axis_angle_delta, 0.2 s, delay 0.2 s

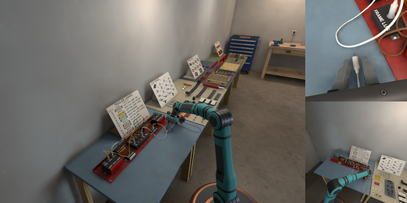R 416 -553 843, 47 51 -72, 73 -69 0, 24. Base. Camera 584 721 1859, -2 -87 -49, -100 4 -1

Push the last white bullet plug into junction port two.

position: 0.2 0.2 -0.8; rotation: -0.83 -0.50 0.25 0.1
base: 0.0 0.0 0.0
